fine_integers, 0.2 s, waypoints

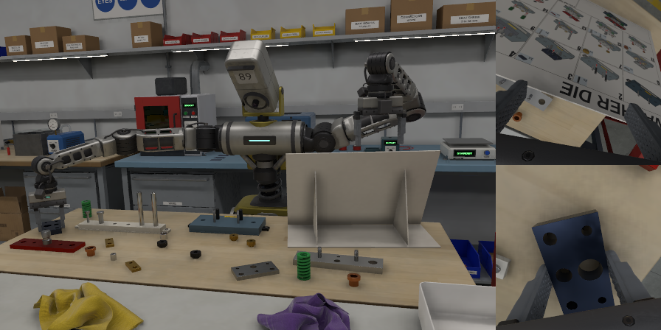R 407 -661 15, 0 0 -100, 63 -77 0, 59. L 335 395 294, 0 0 -100, -33 95 0, 110. Base. Camera 1572 344 467, -95 -25 -19, -25 97 -4
40685,-66066,1532,-29544,-10560,-4,5891,33549,39540,29426,-5199,30959,64,11000,0,0,0

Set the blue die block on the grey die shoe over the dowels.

40538,-65331,7576,-29581,-10447,-14,4878,33512,39528,29421,-5153,30950,-3,11000,-3,2,1
